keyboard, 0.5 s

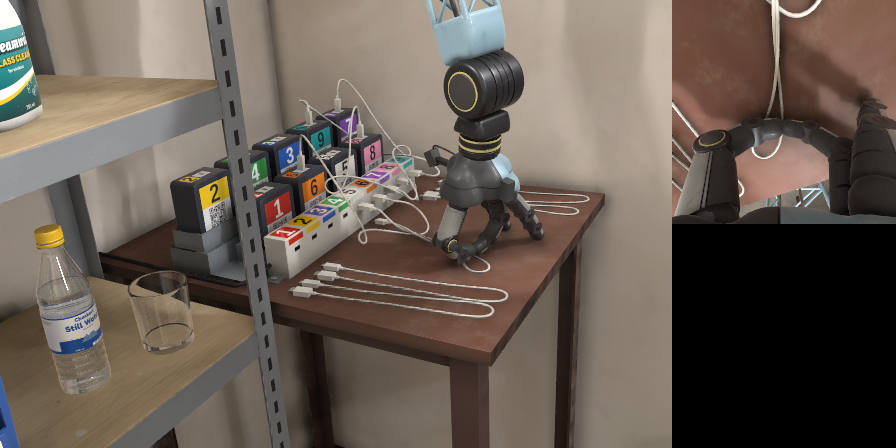R 172 480 1017, -4 99 15, 81 -5 59, 0, tips 0 -13 158, 30 107 171, 0 6 160, -30 116 164. Base. Camera 484, -3 37 93, 100 9 0

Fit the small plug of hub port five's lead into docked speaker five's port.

> d1 r10 ring 0 -2 2
